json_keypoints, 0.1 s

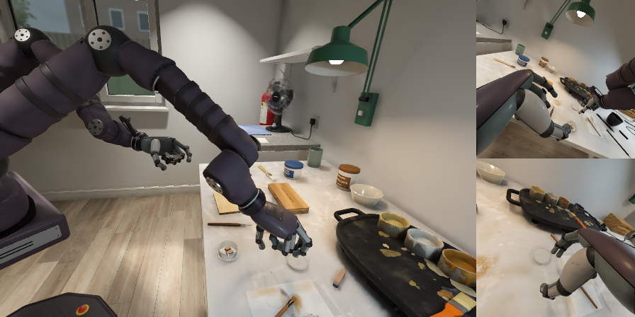R 454 -709 63, 18 -4 -98, 33 -94 10, 67, tips 15 1 140, 24 82 141, 6 83 141, -9 32 70, -22 32 62. L 441 -356 204, -24 -89 -38, -95 30 -9, 41, tips 15 -3 139, 15 -82 140, 7 -35 80, -9 -32 70, -22 -32 63. Camera 31 -852 458, 78 51 -35, 56 -83 4
{"right": {"points": [432.2, -704.7, 180.5, 440.0, -668.6, 58.4, 468.7, -749.9, 66.9], "thumb": [14.9, 0.9, 139.7], "index": [23.9, 82.4, 140.6], "middle": [6.5, 82.6, 140.6], "ring": [-8.9, 32.3, 69.7], "little": [-22.3, 31.7, 62.2]}, "left": {"points": [470.8, -249.2, 249.4, 412.5, -347.1, 200.9, 470.2, -365.3, 206.4], "thumb": [15.2, -2.5, 139.4], "index": [15.1, -81.7, 140.2], "middle": [6.6, -34.9, 80.0], "ring": [-9.2, -32.5, 69.6], "little": [-22.3, -32.0, 62.6]}}

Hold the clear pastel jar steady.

{"right": {"points": [459.6, -747.2, 183.5, 438.6, -713.8, 62.2, 492.3, -781.4, 65.1], "thumb": [15.1, 0.6, 139.7], "index": [24.0, 82.9, 140.6], "middle": [6.4, 83.1, 140.6], "ring": [-8.9, 32.3, 69.8], "little": [-22.4, 32.1, 62.5]}, "left": {"points": [484.8, -312.8, 209.0, 415.9, -397.1, 150.1, 470.4, -423.2, 154.8], "thumb": [15.1, -2.4, 139.4], "index": [15.1, -81.8, 140.2], "middle": [6.6, -34.9, 80.1], "ring": [-9.2, -32.5, 69.7], "little": [-22.3, -32.0, 62.7]}}
